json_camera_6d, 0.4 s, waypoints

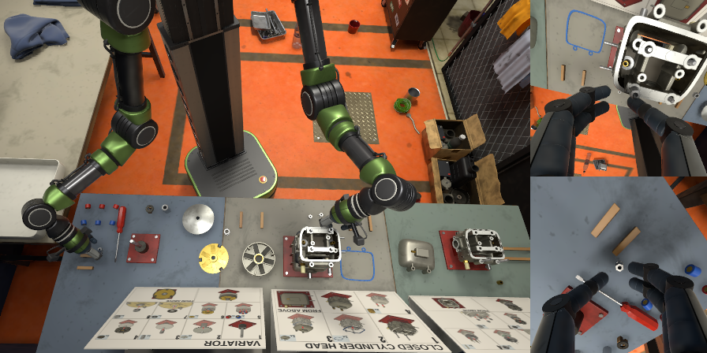R -563 235 997, -4 41 91, -74 -62 25, 25, tips 0 -22 145, 12 20 147, -12 20 147. L 203 135 858, -4 41 91, -99 12 -10, 22, tips 0 20 145, 12 -19 146, -12 -19 146. Base. Camera 1080, 4 -41 -91
{"right": {"position": [-0.563, 0.235, 0.997], "rotation": [-0.670, 0.667, -0.327, -0.741, -0.625, 0.245], "gripper": 0.025, "thumb": [0.000, -0.022, 0.145], "index": [0.012, 0.020, 0.147], "middle": [-0.012, 0.020, 0.147]}, "left": {"position": [0.203, 0.135, 0.858], "rotation": [0.152, 0.905, -0.396, -0.988, 0.124, -0.095], "gripper": 0.022, "thumb": [0.000, 0.020, 0.145], "index": [0.012, -0.019, 0.146], "middle": [-0.012, -0.019, 0.146]}, "base": [0.000, 0.000, 0.000]}

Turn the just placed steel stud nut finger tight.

{"right": {"position": [-0.563, 0.236, 0.997], "rotation": [-0.670, 0.667, -0.326, -0.741, -0.625, 0.245], "gripper": 0.026, "thumb": [0.000, -0.022, 0.146], "index": [0.012, 0.021, 0.147], "middle": [-0.012, 0.021, 0.147]}, "left": {"position": [0.216, 0.138, 0.857], "rotation": [0.156, 0.904, -0.398, -0.987, 0.128, -0.096], "gripper": 0.018, "thumb": [0.000, 0.016, 0.144], "index": [0.012, -0.019, 0.146], "middle": [-0.012, -0.020, 0.146]}, "base": [0.000, 0.000, 0.000]}
